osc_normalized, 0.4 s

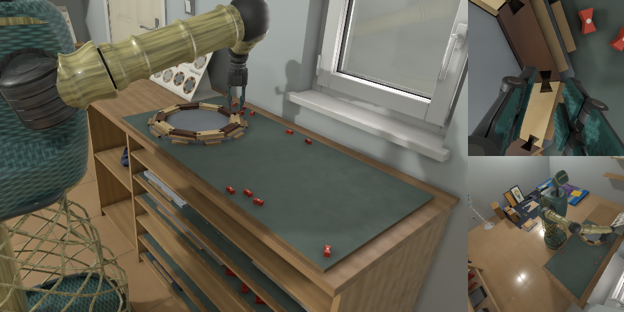R 806 115 86, 0 0 -100, 84 -55 0, 30. Base. Camera -25 -1106 625, 50 73 -46, 84 -54 5

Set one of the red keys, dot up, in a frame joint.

[0.257, 0.407, 0.003, -0.003, -0.005, -0.129, 0.46, 0.000, 0.000, 0.000]
